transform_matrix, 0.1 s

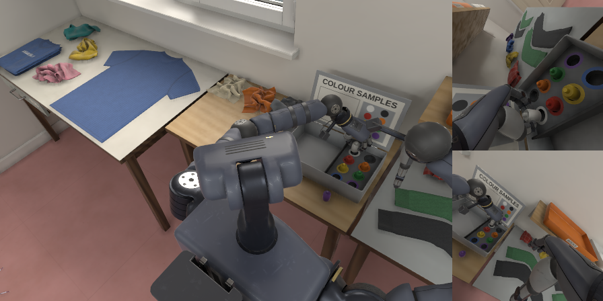R 443 -162 352, 0 0 -100, 100 0 0, 96, tips 15 -12 123, 21 106 124, 4 106 125, -13 107 122, -28 104 102. L 692 31 85, 30 3 -95, -11 99 0, 19, tips 15 -28 124, 24 -63 125, 6 -62 125, -11 -42 56, -22 -42 51. Base. Camera -165 -187 1006, 45 49 -75, 64 -76 -11
right matrix: 0.000 1.000 0.000 0.443 1.000 0.000 0.000 -0.162 0.000 0.000 -1.000 0.352; gripper: 0.096; thumb: 0.015 -0.012 0.123; index: 0.021 0.106 0.124; middle: 0.004 0.106 0.125; ring: -0.013 0.107 0.122; little: -0.028 0.104 0.102
left matrix: -0.946 -0.111 0.303 0.692 -0.107 0.994 0.031 0.031 -0.305 -0.003 -0.952 0.085; gripper: 0.019; thumb: 0.015 -0.028 0.124; index: 0.024 -0.063 0.125; middle: 0.006 -0.062 0.125; ring: -0.011 -0.042 0.056; little: -0.022 -0.042 0.051
base: 0.000 0.000 0.000

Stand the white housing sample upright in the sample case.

right matrix: 0.001 1.000 0.000 0.443 1.000 -0.001 0.000 -0.161 0.000 0.000 -1.000 0.352
left matrix: -0.946 -0.112 0.303 0.692 -0.107 0.994 0.031 0.030 -0.305 -0.003 -0.952 0.084; gripper: 0.005; thumb: 0.015 -0.038 0.122; index: 0.023 -0.057 0.123; middle: 0.006 -0.057 0.123; ring: -0.011 -0.043 0.056
base: 0.000 0.000 -0.001
